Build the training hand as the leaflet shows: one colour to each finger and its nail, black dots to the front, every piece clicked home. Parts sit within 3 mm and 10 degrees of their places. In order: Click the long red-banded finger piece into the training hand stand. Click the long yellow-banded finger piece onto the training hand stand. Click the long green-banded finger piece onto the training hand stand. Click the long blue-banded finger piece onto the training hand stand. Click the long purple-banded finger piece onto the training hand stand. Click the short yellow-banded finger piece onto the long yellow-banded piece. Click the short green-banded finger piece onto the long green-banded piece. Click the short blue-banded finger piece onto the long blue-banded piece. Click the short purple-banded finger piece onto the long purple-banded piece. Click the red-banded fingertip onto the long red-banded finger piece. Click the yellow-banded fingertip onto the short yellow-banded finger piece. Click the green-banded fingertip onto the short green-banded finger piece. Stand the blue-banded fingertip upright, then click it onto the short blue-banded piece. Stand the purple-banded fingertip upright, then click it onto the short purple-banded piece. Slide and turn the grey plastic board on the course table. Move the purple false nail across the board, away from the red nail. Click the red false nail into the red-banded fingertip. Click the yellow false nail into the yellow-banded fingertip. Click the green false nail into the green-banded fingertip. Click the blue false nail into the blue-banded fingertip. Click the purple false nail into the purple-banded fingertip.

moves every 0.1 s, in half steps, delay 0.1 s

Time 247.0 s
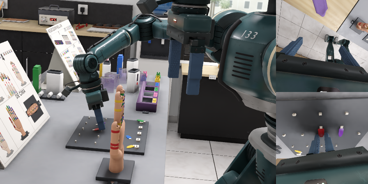C516 R479626575527596498488505599016e510549631 L524552438500600500481500598110e595504417

hold
hold
hold
R500500500499500503500
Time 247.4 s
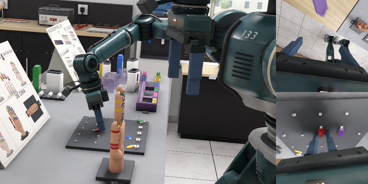C516 R479626575527596498488505599025e510549631 L524552438500600500481500598110e595504417

R497500499501504518500
R494500497500510534500
R494500497500512541500
R492502498499512544500e521484530
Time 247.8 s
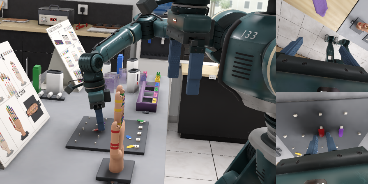C516 R478626575511599497492504600025e513547636 L524552438500600500481500598110e595504417

R490502499501512543500
R491502500503510542500
R491502500503510544500
R491502500503512544500
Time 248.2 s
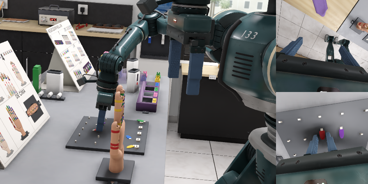C516 R477626575483599498498502600025e516545640 L524552438500600501481500598110e595504417

R492502502505512543500
R492500502506512540500
R495500498503506526500
hold
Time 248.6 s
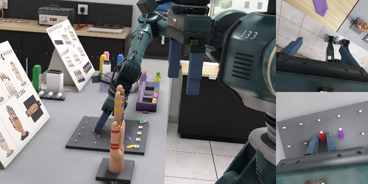C516 R475627575452587504507500600025e516549640 L524552438500600500481500598110e595504417

R498500501
hold
R500500500500502500497
R500500500
